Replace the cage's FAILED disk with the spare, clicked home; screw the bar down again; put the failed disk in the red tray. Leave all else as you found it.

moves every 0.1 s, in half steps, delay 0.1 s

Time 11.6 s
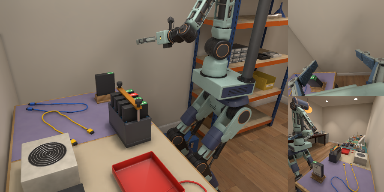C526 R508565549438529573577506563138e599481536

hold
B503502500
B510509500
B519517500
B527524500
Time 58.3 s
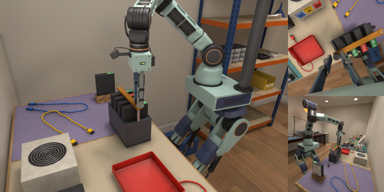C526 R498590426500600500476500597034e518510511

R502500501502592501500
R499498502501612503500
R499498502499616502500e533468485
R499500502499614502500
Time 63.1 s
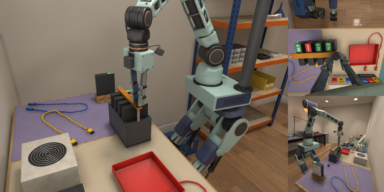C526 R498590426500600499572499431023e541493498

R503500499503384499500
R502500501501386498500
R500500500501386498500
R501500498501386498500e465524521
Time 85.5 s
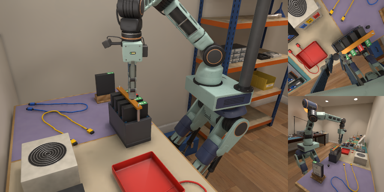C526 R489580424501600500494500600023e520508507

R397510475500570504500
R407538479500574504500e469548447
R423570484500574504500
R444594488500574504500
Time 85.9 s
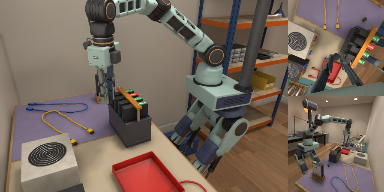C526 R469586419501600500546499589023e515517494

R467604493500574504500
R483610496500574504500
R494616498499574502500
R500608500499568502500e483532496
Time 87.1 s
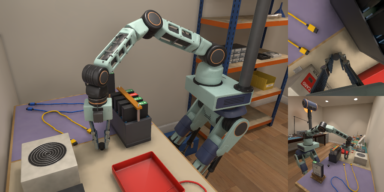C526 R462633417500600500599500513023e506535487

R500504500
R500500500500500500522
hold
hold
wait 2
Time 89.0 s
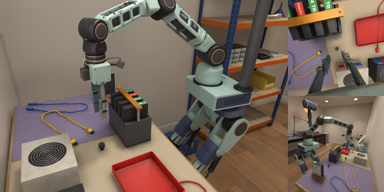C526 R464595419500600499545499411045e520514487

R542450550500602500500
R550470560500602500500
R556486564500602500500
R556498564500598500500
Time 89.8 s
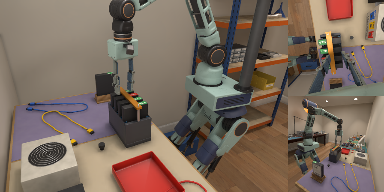C526 R484587443499600500417499444045e548490499

R506534506
R500520500
R500506500
R500500500
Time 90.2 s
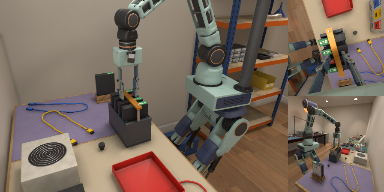C526 R487594447500600500411500454045e549489499

hold
hold
hold
R498502499
R497506498500500500460
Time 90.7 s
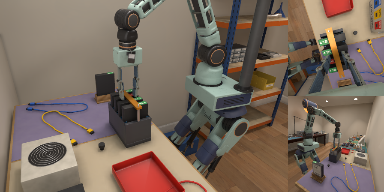C526 R487594447500600500411500453045e548490499

R497504501500500500460
R499500502500500500460
R500500500500500500467
hold
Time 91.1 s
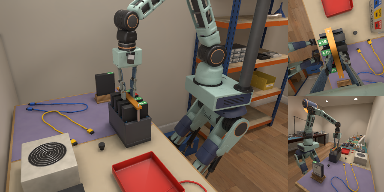C526 R487595447500600500411500453022e548490499

hold
R500498500
R500486500
R497472501
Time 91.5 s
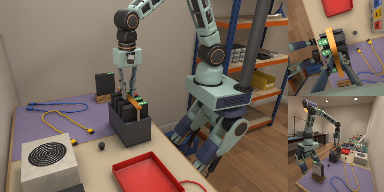C526 R487595446500600500411500454021e548490499

R491462504
R479458510e500498512
R448464526
R419476541
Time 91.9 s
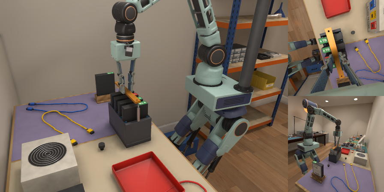C526 R485587447500600500412500453021e549489500

R402488549
R398500552
R404520550
R412544546
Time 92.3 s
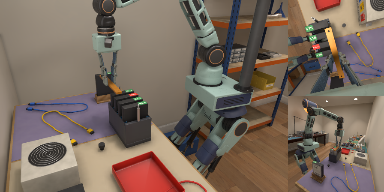C526 R465584457501600500412501453021e537495502

R427570537501498503500
R447592528
R469606516e456540505
R483614508e460540503
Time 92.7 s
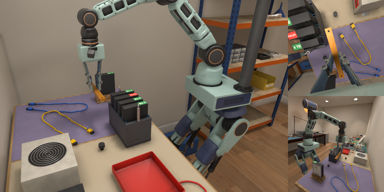C526 R448598465501600500412500453021e524505502

R493616503e466538497
R500610500e468536494
R503596499e473532494
R503574499
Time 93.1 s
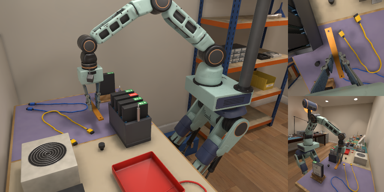C526 R446623467500600500412500453021e516514502

R503554499
R501532498
R500516500
R500504500
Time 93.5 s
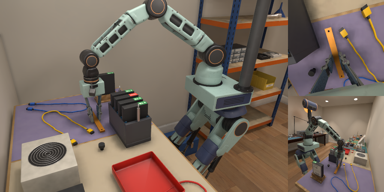C526 R446636466500600500412500453021e512519501

hold
hold
R500502500500500500524
hold
hold
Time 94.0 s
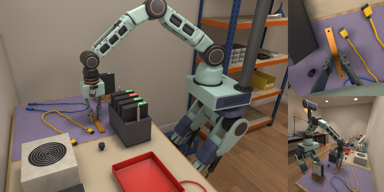C526 R446636466500600500412500453021e512519501

R500500500
hold
hold
R500488500
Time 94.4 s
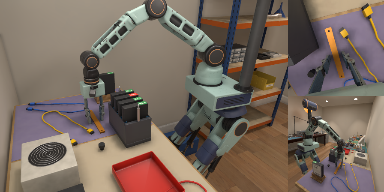C526 R446636466500600499412500453045e512519501

R500464500
R500436500
R498412499497500498500
R499398497488500492500
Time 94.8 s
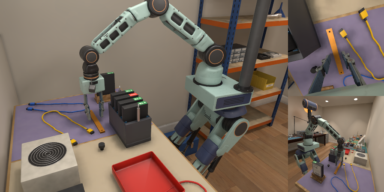C526 R446629466500600499412499453045e514516501

R504394498475500487500e511482550
R509392496467500481540e507488559
R515394495465500480540e506492554
R532402487465500480540
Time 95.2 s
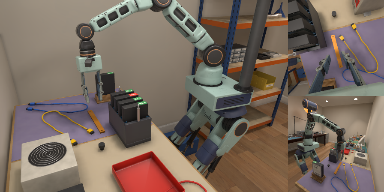C526 R447605466508598484412500453045e518511510

R556416483463502479540
R577440480462502481540
R595474477462500481540
R605504472463500479530
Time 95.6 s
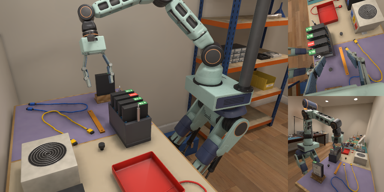C526 R458587463521589459411499454092e524505520

R603526468465500480500
R586542465472500485500e509504539
R560558465485498490500
R534560469493498496500
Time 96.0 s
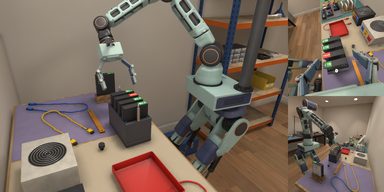C526 R479591457531573439411499454122e530502529

R518546476
R508526488
R503512495
hold
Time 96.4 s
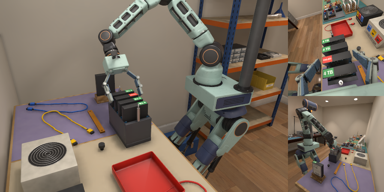C526 R484601452533571437412500453122e526505530

hold
hold
hold
R500498500500502500500
R497498501500502500460
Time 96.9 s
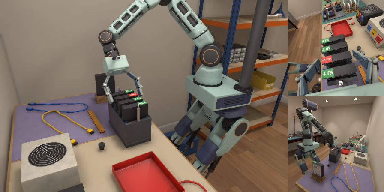C526 R484601452533571437412500453122e527505530

R497498501500502500460
R500500500500500500460
R500500500500500500460
R500500500500500500460
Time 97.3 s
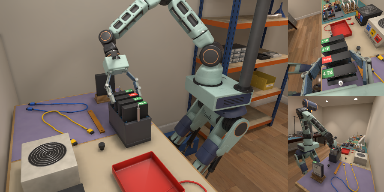C526 R484601452532571437411499454101e527505530

R500500500501500498490
R500498500501500498490
R500488500501500498490
R501476498
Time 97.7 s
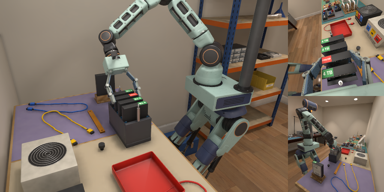C526 R484601452532571437411499454101e527505530

R501466498
R502460501
R499466502498500499500
R499470502
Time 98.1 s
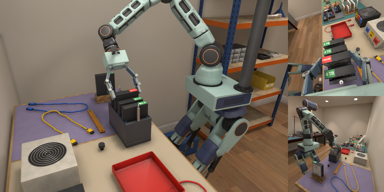C526 R484595452533571438411500454101e529502529

R499482502
hold
hold
R500476500
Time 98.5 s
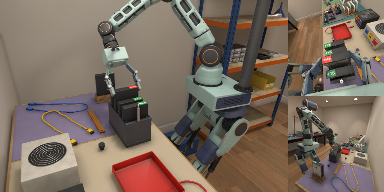C526 R484592452533571437411500454101e531501529

R500452500
R500428500
R499414502e531476496
R499404502e533478497
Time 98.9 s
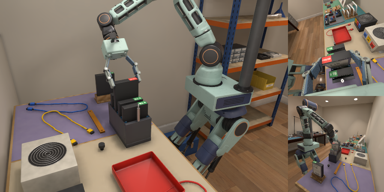C526 R484581452533571438411500454101e534498527

R499400502
R500404500
R498416499
R498436499
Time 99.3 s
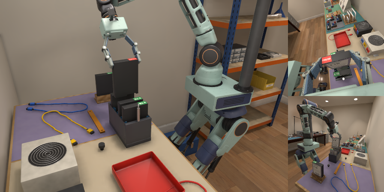C526 R484560452533571438411500454101e541494526

R500456500
R502476501
hold
hold
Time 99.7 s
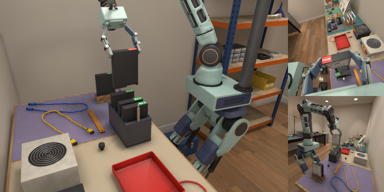C526 R484553452533571438411500454101e543492524

R500498500
hold
B499505500
B499513500
R501496498500502500500 B499521500
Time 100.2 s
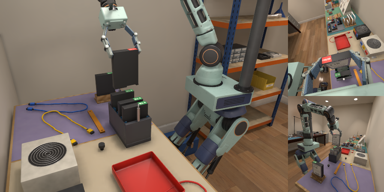C526 R484553451533571437411500454101e543492524

B500526500
B499527499
B499525499
B499521500
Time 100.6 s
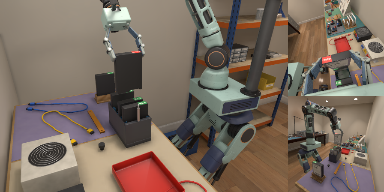C526 R488553440532571437411500454101e547492514

B500513500
hold
R500498504
hold
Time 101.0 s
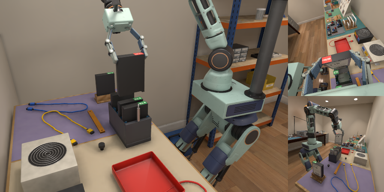C526 R490553436532571437411500454101e549492508

hold
hold
hold
R507500478
R515502450503500502500
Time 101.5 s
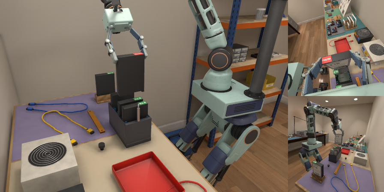C526 R490553436532571437411500454101e549492508

R522504424512500508500
R526504407520500510500
R527506398525500513500
R527508394528500515500
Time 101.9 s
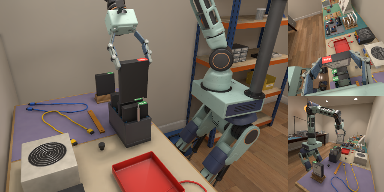C526 R494555421529577444411501454101e551491501

R529506395528500515500
R530506393527500517500
R528508392527498517500
R530510393528498515500
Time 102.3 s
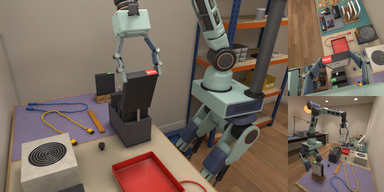C526 R501557398520591463411500454101e550492486

R529518395528500515500
R529530398525500516500
R529548407525498516500
R524566421528498515500
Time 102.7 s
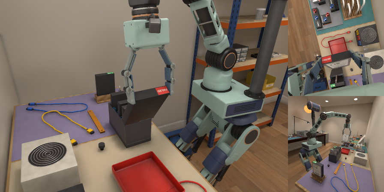C526 R508562375509598484411500454101e546501461

R517584440530500517500
R512594458528500515500e509574411
R507596478525498513500e506564438
R503592492520498510500e506550454
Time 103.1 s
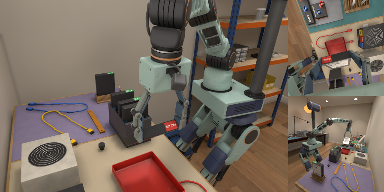C526 R512580361497600506412500453101e547517438

R500570500510500506500e502528478
R501546503505500503500e498514492
R501520503e500506496
hold
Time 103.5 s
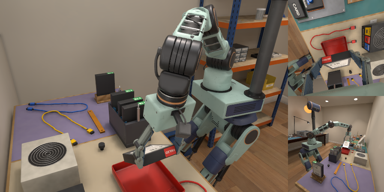C526 R512597360492599515412500453101e547524432

hold
hold
hold
R502494501503500502500
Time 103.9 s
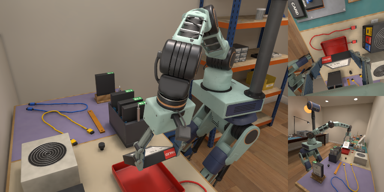C526 R512598360492599515412500453101e547524432

hold
R498504511
R489518529
R486532541
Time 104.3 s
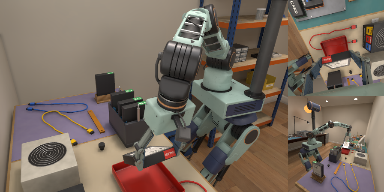C526 R512600361492598515412500453101e547524432

R486546541
R492552528503498499500
R499552513
R502544501
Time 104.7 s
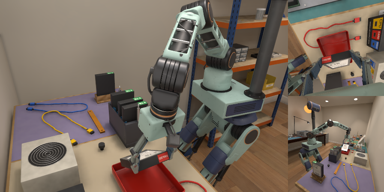C526 R509611368492599515412500452101e544520438

R503538495
R506532490
R510528485
R512532481
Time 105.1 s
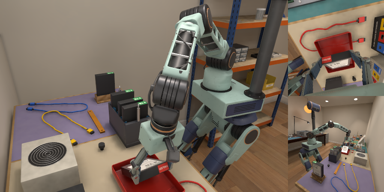C526 R510619366492598517412501452101e544524435

R512536481
R509534486498500499500e490522494
R509536486e489524495
R508536488e493522493
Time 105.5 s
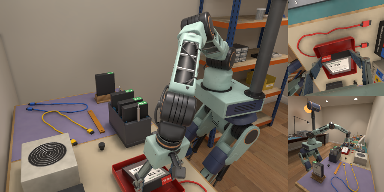C526 R512627363490598517413499451101e544530431

R506536490e495520492
R505536492e496516495
R503536495e495514497
R502524497e497508501
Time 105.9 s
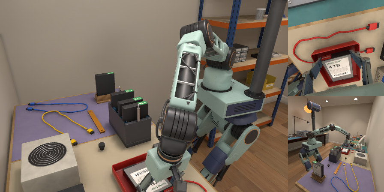C526 R513635361490598517412500452101e544535428

R502512497
hold
hold
R501500498
R501500498495500497510
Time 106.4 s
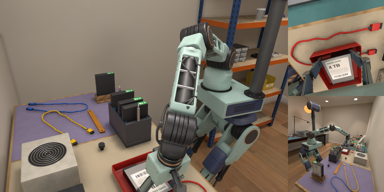C526 R513636361490598517412500452101e544537427

R503500499495500497509
hold
R499498502
R499494502
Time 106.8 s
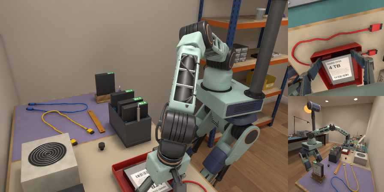C526 R514636361491598515412500452110e543535428

R500474500
R498448499500500500514
R498420499503496499500
R500402500503490499500
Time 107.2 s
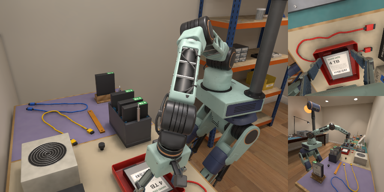C526 R513628361492598515413500451110e544533429

R501390498506480499500
R501388503509470496500
R497388508515458495500
R494390517516452494500
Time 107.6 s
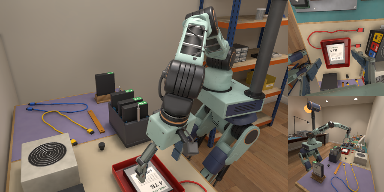C526 R513605361490598518423504436120e547526431

R489396533517450492500
R480408554520450491500e495476523
R471428576521450490500
R465450592519450488500
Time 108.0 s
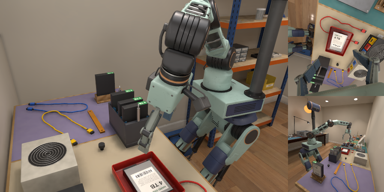C526 R510583370486596525454516413124e549521434

R463468602517450487500
R462484604519452486500
R460494607521450485500
R461498606521452485500
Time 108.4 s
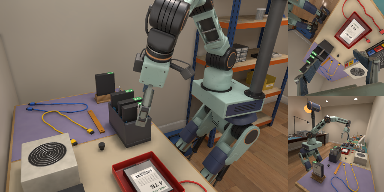C526 R500577395483593533497533406124e546506453

R463498607520452484500e493466567
R460498607521452482500e493472567
R461498606521454482500
R463498607522454481500
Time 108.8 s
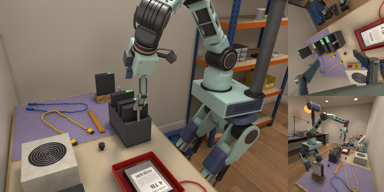C526 R492577416480590539530543415124e545500464

R463498607522454481500
R462498604520454480500
R461498606523454479500
R462498608523456479500e508486548
